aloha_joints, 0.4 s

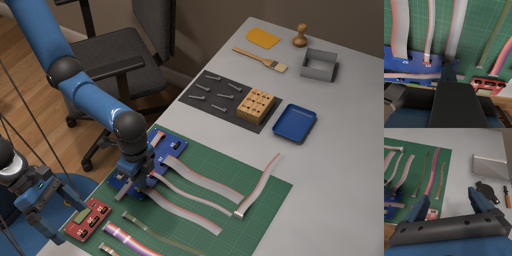R joints 1 -2 130 0 -83 163, 533 -222 967, 71 -1 -71, 19 -96 20, 94. L joints -23 29 75 0 -104 18, 564 11 844, 0 0 -100, -9 -100 0, 0. Torso joints 660. Camera 1088 -629 1946, -33 59 -74, 89 45 -4
[-0.401, 0.505, 1.318, 0.001, -1.819, 0.311, 0.00, 0.018, -0.041, 2.271, 0.006, -1.446, 2.845, 1.00, 0.660]

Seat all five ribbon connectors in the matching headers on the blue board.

[-0.399, 0.507, 1.274, 0.001, -1.778, 0.309, 0.01, 0.019, -0.036, 2.262, 0.007, -1.445, 2.845, 1.00, 0.660]
